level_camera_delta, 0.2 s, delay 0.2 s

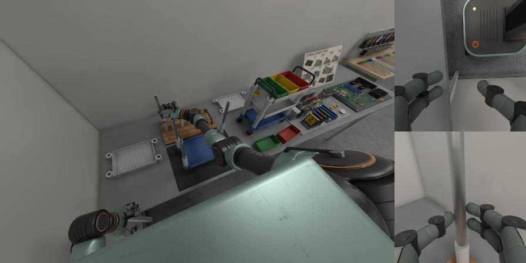R -225 596 579, -91 18 38, 39 0 92, 15, tips 0 -17 146, 12 15 147, -12 16 147. L -271 692 16, 13 99 9, 28 5 -96, 46, tips 0 32 146, 12 -31 147, -12 -31 147. Base. Head -22 55. Camera 755, 0 82 57, 100 0 0

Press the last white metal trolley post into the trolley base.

R500500500500500500485t500515495i500487496m500487496 L500500500500500500499t500500500i500499500m500500500 B500500500 E500500
